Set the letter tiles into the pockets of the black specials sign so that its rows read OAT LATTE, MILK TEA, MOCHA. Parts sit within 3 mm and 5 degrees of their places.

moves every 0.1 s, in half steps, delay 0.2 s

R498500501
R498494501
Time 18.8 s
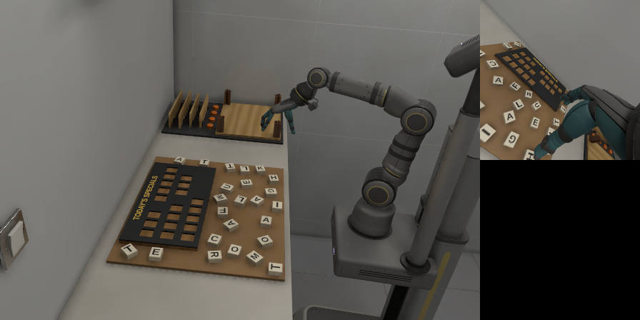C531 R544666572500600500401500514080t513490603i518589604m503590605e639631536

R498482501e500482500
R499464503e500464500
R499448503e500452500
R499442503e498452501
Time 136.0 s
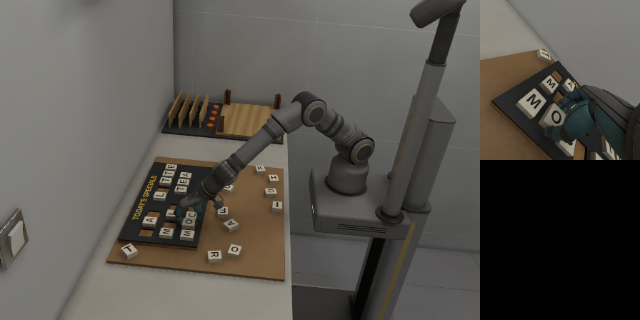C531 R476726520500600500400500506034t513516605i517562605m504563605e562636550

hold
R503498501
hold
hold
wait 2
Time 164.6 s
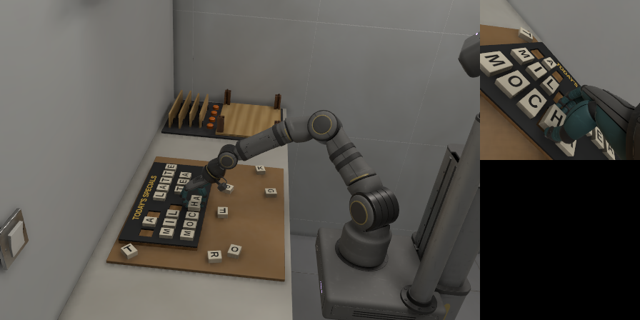C531 R478725542500600500400500506034t512515604i518561605m503562605e572642531

R498500501t502527492
R500502500500502500500
R500504500500504500500
R499504498
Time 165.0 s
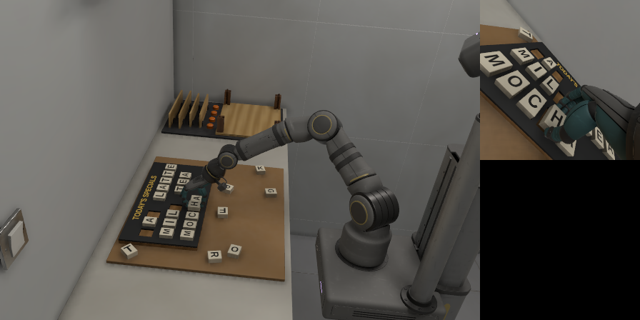C531 R478725542500600500400500506034t512515604i517561605m503562605e572642531

R499506498
R500508500
R500510500
R500508500
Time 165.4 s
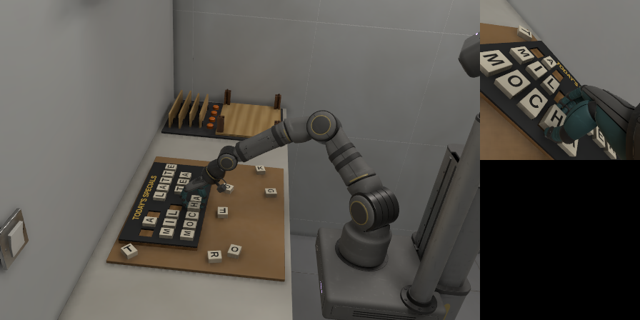C531 R478726542500600500400500507034t512515604i517561605m503562605e571641530

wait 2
Rt501514497i500491498m500495498
R500504500t500499500i500499500m500499500
Ri500501500m500501500
R500502500t500499500i500502500m500502500
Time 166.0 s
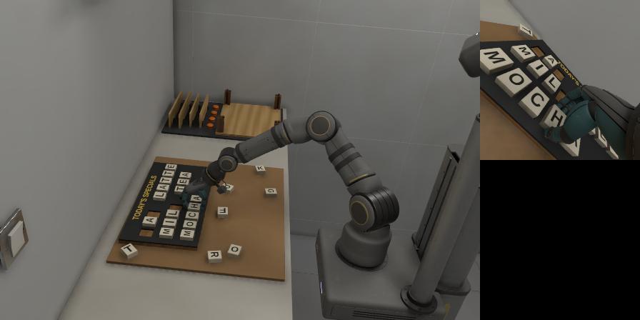C531 R478727542500600500400500507034t512514604i517561605m503562605e571642531

R500498500t500499500i500503500m500503500
R500494500t500498500i500504500m500504500
R500480500t501493500i500510500m500509500e510496503
R501466502500502500500t501490500i500514500m500513500
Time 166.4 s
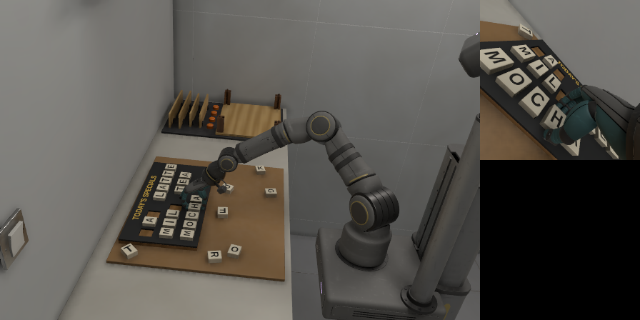C531 R478727542500600500400500507039t512511604i517563605m503564605e571642531

R505462507500504500500t501491500m501511500
R513468516500508500500i500506500
R533480539500520500500
R553488563500534500500
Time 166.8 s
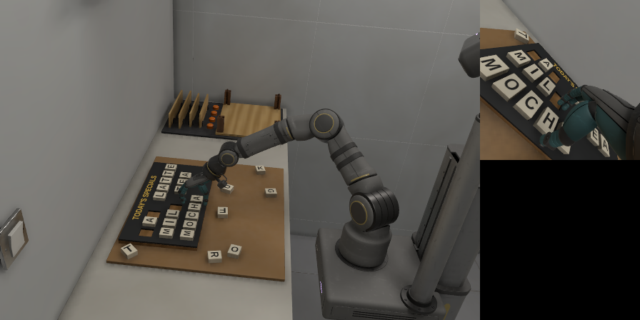C531 R478723543500600500400500509059t513503605i517576605m503575605e573640530

R573490587500548500500
R586488604500556500500
R591486610500560500500
R594488611500560500500
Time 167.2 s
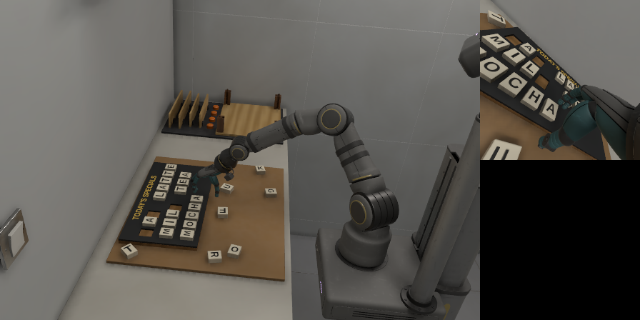C531 R489719556500600500405500532064t513501604i517577605m504577605e578634528

R594492613500560500500
R594496613500560500500
R594502613499562498500
R594508611501562497500
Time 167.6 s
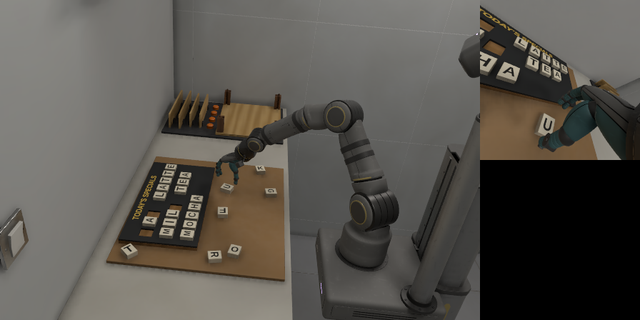C531 R506718577499600499425500566064t513501604i517577605m504577605e581628523

R592514612502560499500e486518514
R590516608502558499500
R581522597502552499500
R566524579502544499500
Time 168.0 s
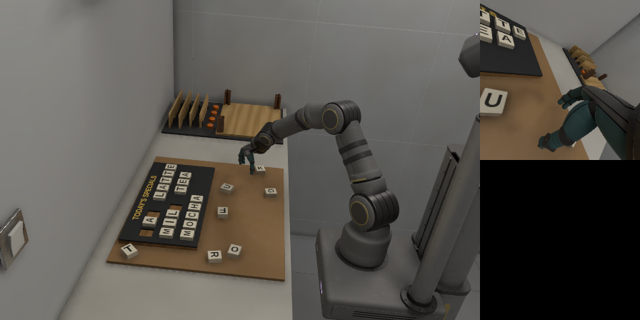C531 R524719598499600499456500590064t513501604i517577605m504577605e579629524

R542526552501528497500
R524526529499516498500
R509524512
R501518504
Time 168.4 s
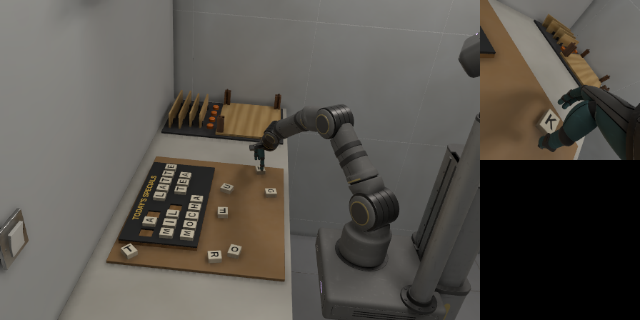C531 R535724612500600500480500598064t513501604i517577605m504577605e577635529

hold
hold
hold
R499514498t500503500i500497500m500497500
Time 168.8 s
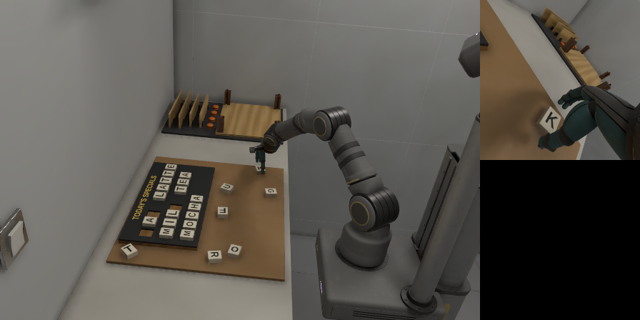C531 R536727613500600499482501598064t513501604i517577605m504577605e576638530

R499526498t500509500i500492500m500492500
R499524498t500512500i500488500m500488500
R500514500t500512500i500488500m500488500
Rt500511500i500488500m500488500
R500500500t500509500i500495500m500495500
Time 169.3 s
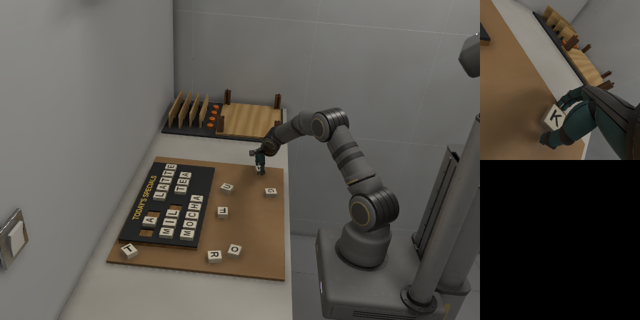C531 R536730613500600499482501598054t513505605i517573605m504573605e575639531

R500490500t500499500i500499500m499500500
R499480498t500510499i500494499m500498499
R497466497t501521495i500486497m500493498
R493456492500496500500t502529491i500481495m501490497
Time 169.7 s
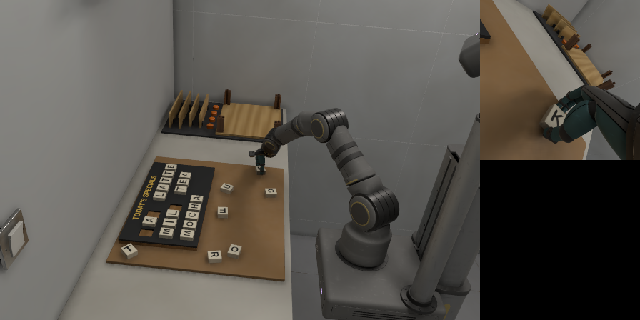C531 R536731613500600499482501598037t513513605i517563606m503563606e574639531

R477452479500488500500
R456454459500478500500t503529491i499478494m500487497
R427464436500464500500
R409476416500454500500
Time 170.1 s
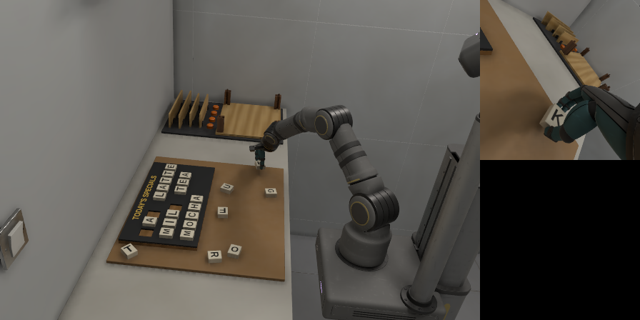C531 R535723611500600500479500598034t513516604i518562605m504563605e577635529

R396482406500448500500
R392484401500444500500t502528491i499481494m500489496
R389488400500444500500t502526493i499482495m501490497
R389492400498444501500t502525493i500483495
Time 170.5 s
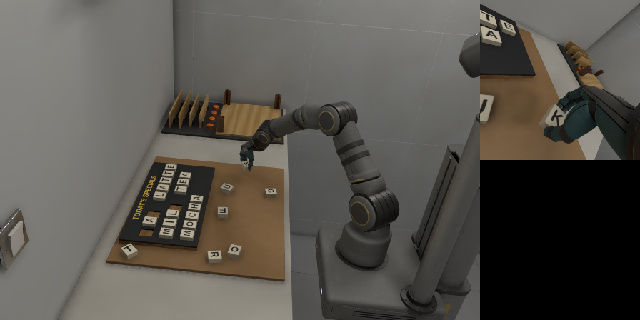C531 R519718597500600500454500589034t513515605i518561606m503562606e577631524

R389498398498444501500m501491497e493516516
R389502400498444501500t502525493
R390506402501444502500
R389510400501444502500
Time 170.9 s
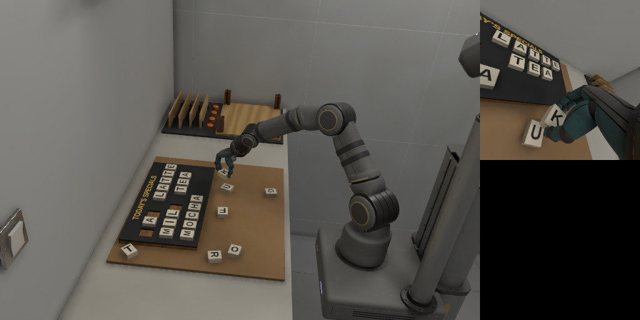C531 R499716578501600500425501566034t513515605i518561605m504562605e576631524

R391510399500444500500
R395510402498446501500t502527492
R406510415498452501500
R423510430499460503500
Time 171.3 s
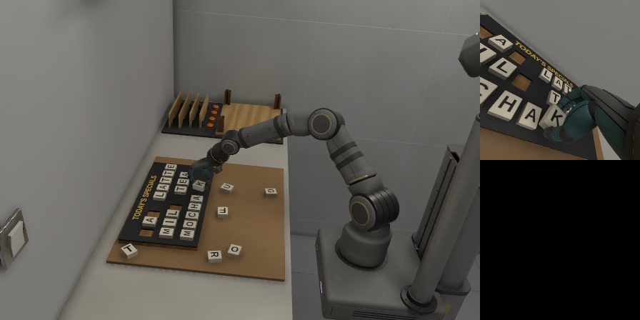C531 R478718559501600501406500535034t513514605i518561605m504561605e570639527

R449512453501474502500
R473516474501486502500
R489522489500494500500
R497524497
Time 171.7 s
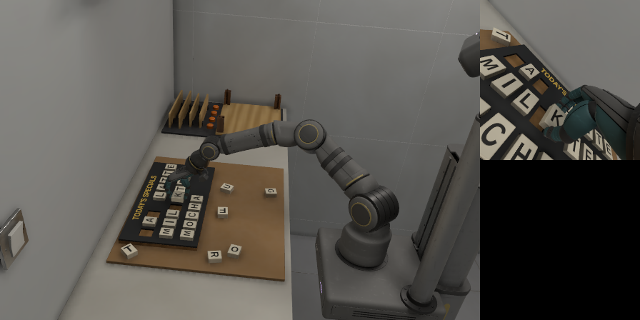C531 R463720545500600500400500509034t513515604i518561605m504562605e562649528

R500520500
R500514500
R500508500
hold
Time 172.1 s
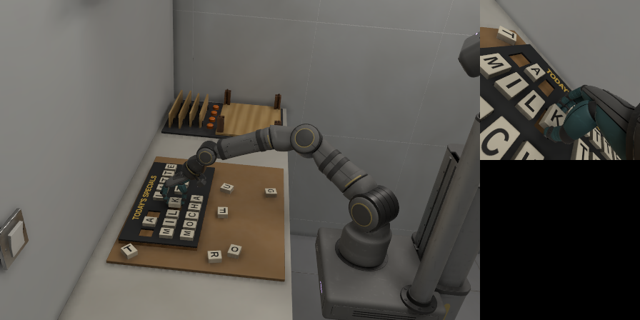C531 R462724543500600500400500506034t513515604i518561605m504562605e560652528

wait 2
R500500500
R500502500500504500500t503527492i499482495m500490497
R500506500
R502508499
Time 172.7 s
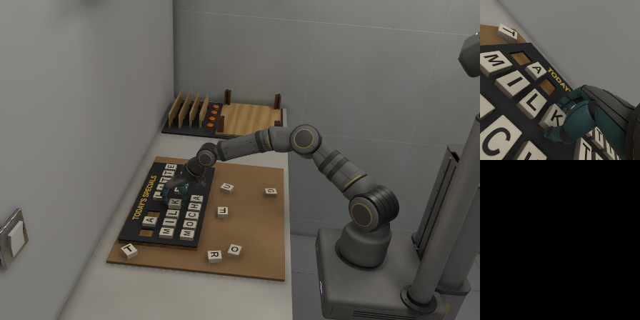C531 R462725543500600500400500506034t513515604i518561605m504562605e560653528

R502508499
R500508500
R500506500
hold
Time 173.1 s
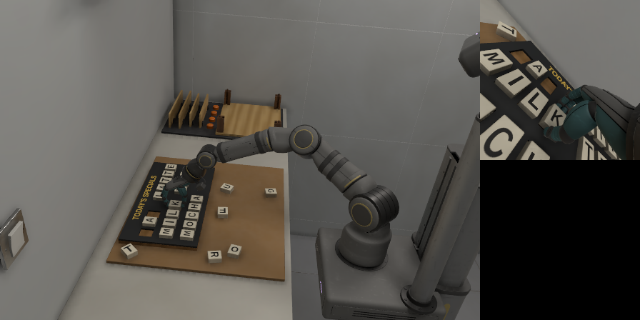C531 R462727543500600500400500508034t514515604i518561605m504562605e560653528

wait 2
R501504502t501514497i499491498m500495498
Rt500501500i500499500m500499500
Rt500499500i500501500m500501500
Rt500499500i500502500m500502500
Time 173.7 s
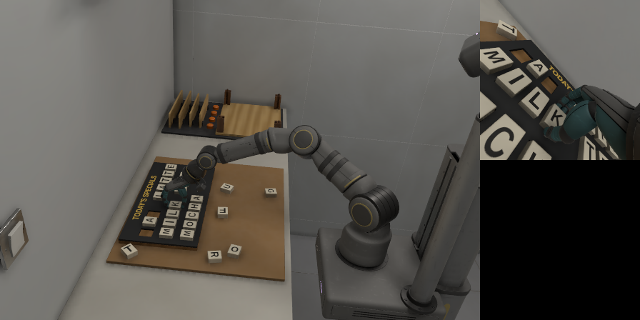C531 R462727543500600500400500508034t513514604i518561605m504561605e560653528

R500500500t500499500i500503500m500503500
R500494500t500498500i500504500m500504500
R498480501t500493500i500510500m500509500
R500464500t500490500i500514500m500513500
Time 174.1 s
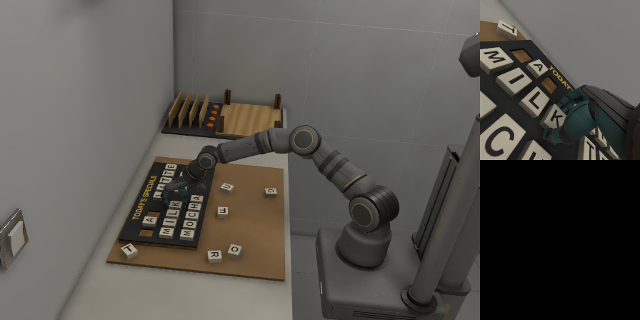C531 R462727543500600500400500508039t513512605i518563605m504563605e560653528

R507460495500496500500t500491500
R514468486500490500500
R532480468500474500500
R553488449500458500500e554484534
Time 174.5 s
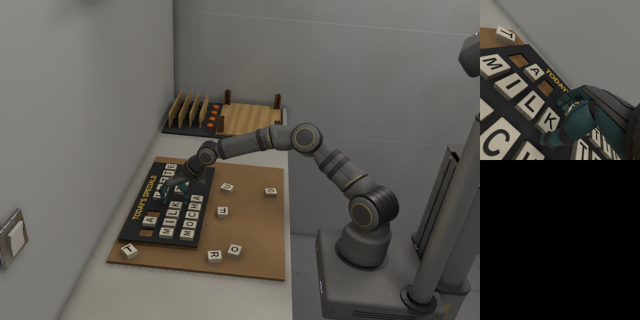C531 R462723543500600500400500507059t513503605i518576605m504575605e561651528

R574490432500442500500
R588488418500432500500
R594488411498426501500
R595492409497424499500
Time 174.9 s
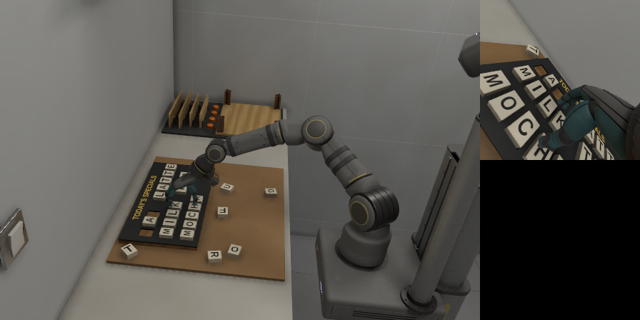C531 R469720537500600500401500489064t513501605i518578605m504577605e570647533

R595498409497422499500
R597504408499422498500
R597510408499422498500
R594514411499426498500
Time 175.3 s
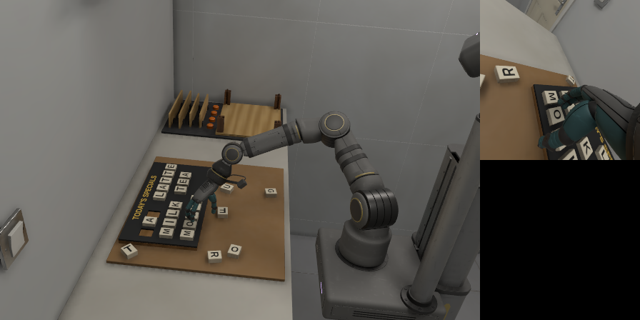C531 R489718518500600501420500440064t513501605i518578605m504577605e582647540

R583520422497434499500e516530518
R569524436497446499500e508530514
R545528456499462498500
R525528475499478498500
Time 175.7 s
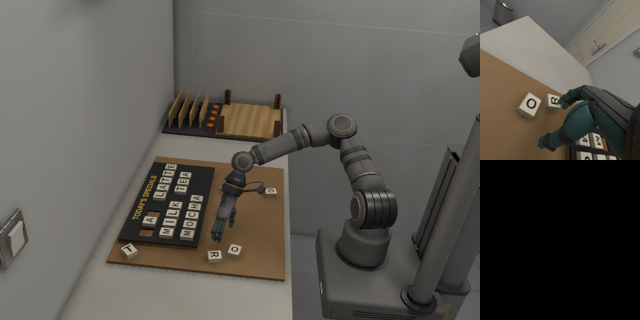C531 R504720504499600501452500412064t513501605i518578605m504577605e588651543

R510524487
R503518497
hold
hold
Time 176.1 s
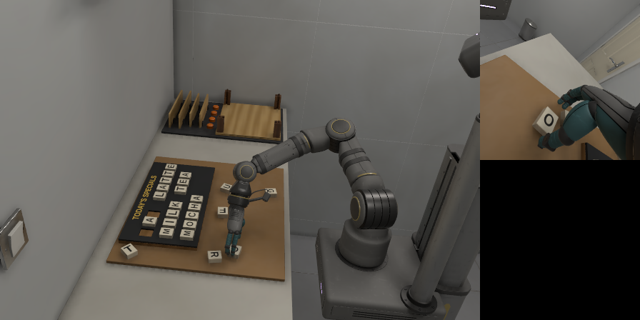C531 R513726496500600500473500404064t513501605i518578605m504577605e588654545

R500500500
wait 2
R498512501500498500500t500503500i499497500m500497500
R498524501500496500500t500508500i499492500m500492500
R498524501t499512500i500488500m500488500
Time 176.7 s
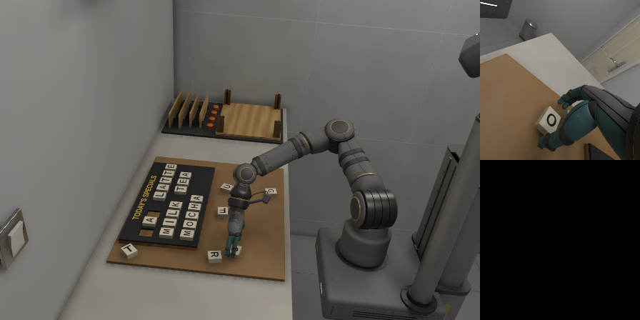C531 R513727496500600500473500404064t513501605i518578605m504577605e587655545

R500516500t499511500i500488500m500488500
Rt500511500i500488500m500488500
R500500500t500509500i500495500m500495500
R500490500t500498500i500499500m499500500
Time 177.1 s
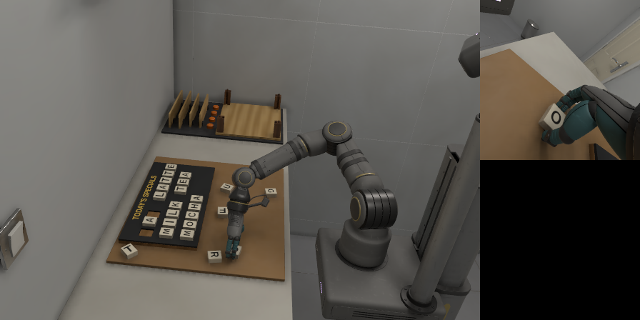C531 R513730496500600500475500403047t513509605i518569605m504568605e586657545

R500480500t501509499i500494499m500497499
R496466501500502500500t502520495i500486497m500493498
R490456502500506500500t502530491i499481495m500490497
R470452505500516500500
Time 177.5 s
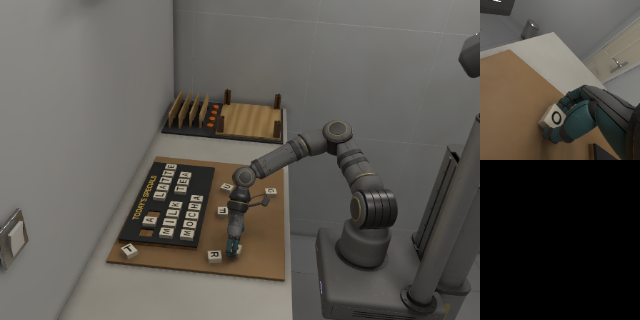C531 R513729496500600500475500403037t513513605i518563606m503563605e586656545

R444454511500532500500t502530491i499479494m500487497
R410464518500550500500t502529491i500478494m501487496
R385474524500566500500
R367482527500574500500i500479494
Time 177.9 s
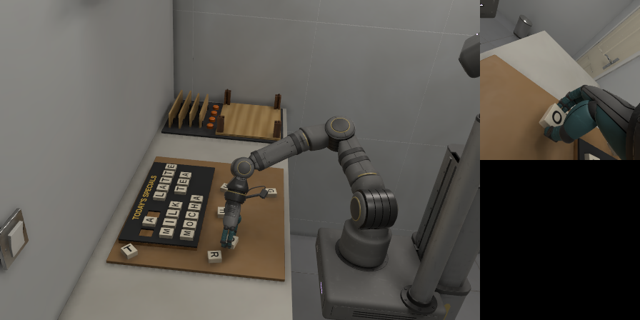C531 R508721497500600500465500406034t513516604i517562605m503562605e586652543

R361488529501580502500t502528491i499481494m500489496e427476451
R359496530501580502500t502527492i499482495m500489497
R359502530501582502500t502526493i499483495m500490497
R359508530501582502500
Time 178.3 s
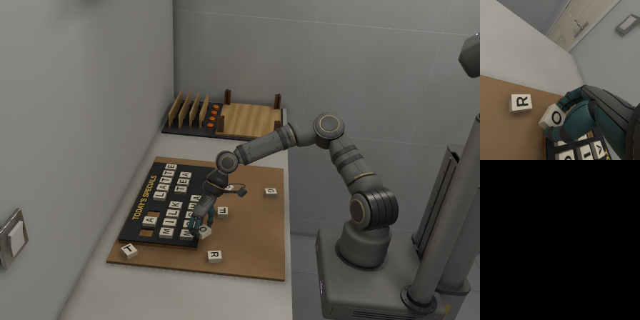C531 R488717501501600500432501426034t512515605i519561605m504562605e574647536

R361510529501580504500
R377508525503570503500
R397506522503558503500
R432510514503538503500
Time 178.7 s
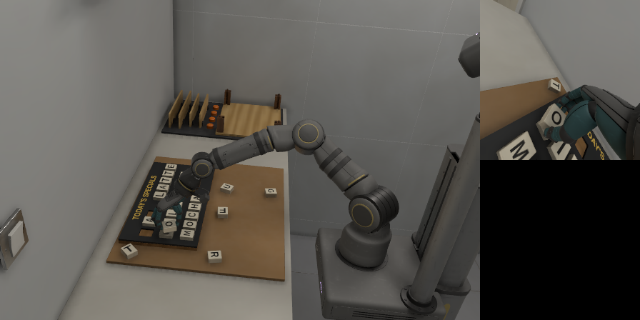C531 R462718506501600499405501470034t512514605i518561605m504561605e557647521

R462518508503522501500
R485524506
R494526502
R498522501501502502500
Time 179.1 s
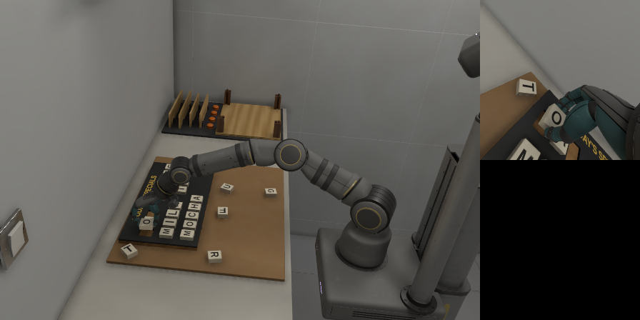C531 R444720510500600500400500504034t512514605i518561605m504561605e546654509

R501518502
hold
Rt503526493
hold
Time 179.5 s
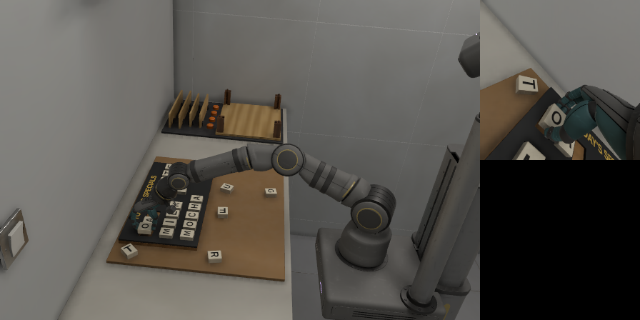C531 R443725510500600500400500506034t512514605i518561605m504561605e545657508

hold
hold
hold
R502502499
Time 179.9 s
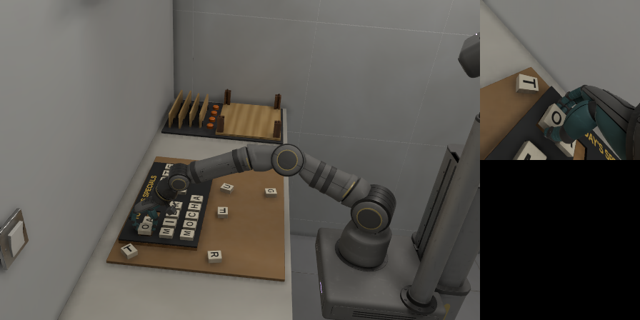C531 R443725510500600500400500506034t513514605i518561605m504561605e545657509

R504504500500502500500
R504506500500504500500
R502506499
R500508500
R500508500
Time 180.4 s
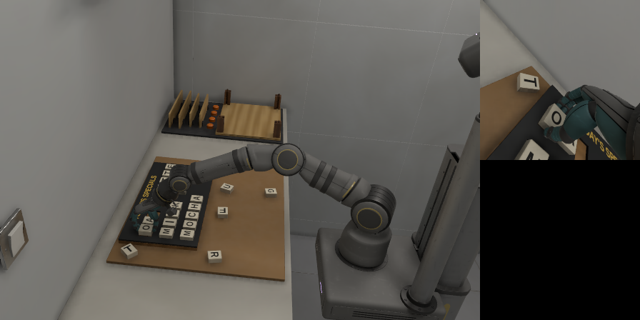C531 R444726510500600500400500508034t513514605i518561605m504561605e545656508

R500506500
hold
R500504500
hold
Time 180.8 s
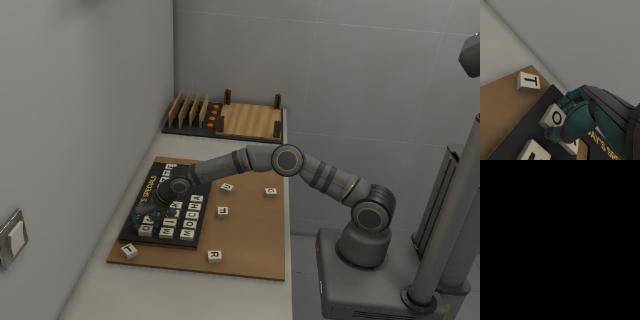C531 R444727510500600500400500508034t512514605i518561605m504561605e545657508

Rt504526493
Rt503520496i499487497m500492498
R500502500t501507499i499496499m500497499
Rt500499500i500501500m500501500
Rt500499500i500501500
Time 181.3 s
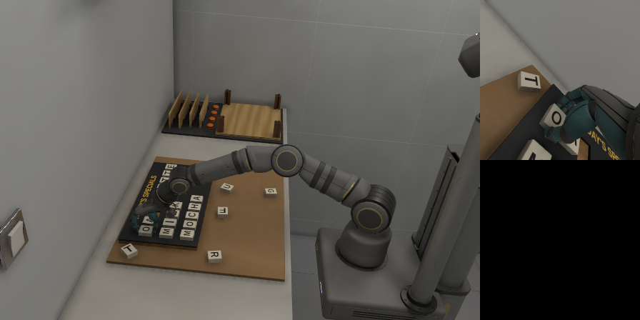C531 R444727510500600500400500508034t512514605i518561605m504561605e545657508

Rt500499500i500502500m500502500
R501498502t500498500i500502500m500503500
R501492502t500495500i500506500m500506500
R500478500t500490500i500512500m500512500
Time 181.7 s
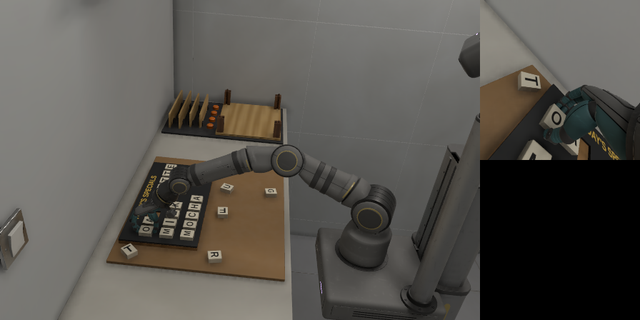C531 R444727510500600500400500508038t512512605i518563605m504563605e545657508

R500464500t500489500i500514500m499513500
R499462496498504501500t501493500i500510500
R494468490496512501500m499504500
R486480471492530501500m500501500
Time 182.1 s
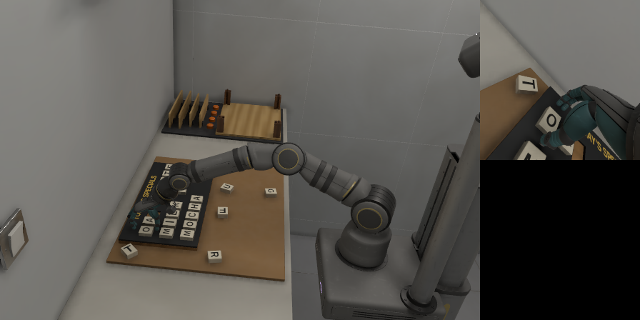C531 R444723510500600500400500508060t512502605i518575606m504575605e545656508

R477488453488550503500
R468494435486568503500e473518420
R463500429485576506500
R466512432487574510500
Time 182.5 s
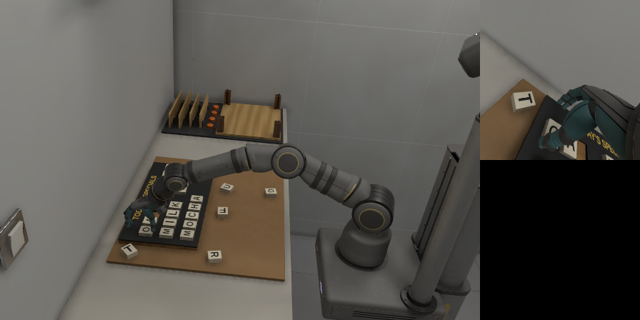C531 R441720505499600495403500525064t513501605i518578606m503578605e544654502

R472522440489564511500
R482526460492544507500
R489528478495524504500
R497522493
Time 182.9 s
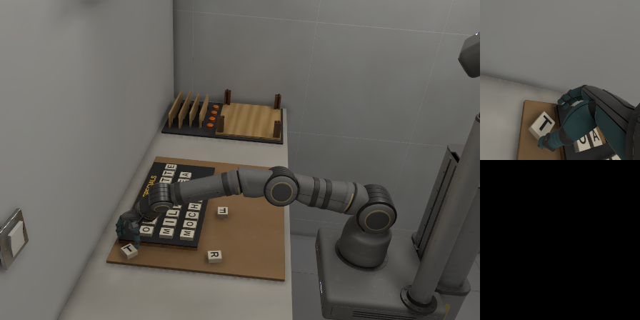C531 R434722491489599489427500569064t513501605i518578606m504578605e539664487

R499516498
R500508500
hold
hold
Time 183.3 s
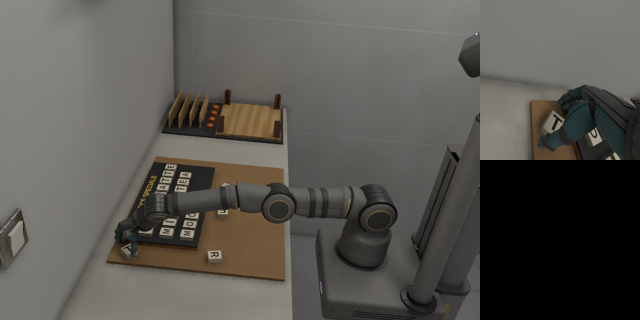C531 R434726489488599488432500573064t513501605i518578606m504578605e537674482

hold
hold
hold
R501498504
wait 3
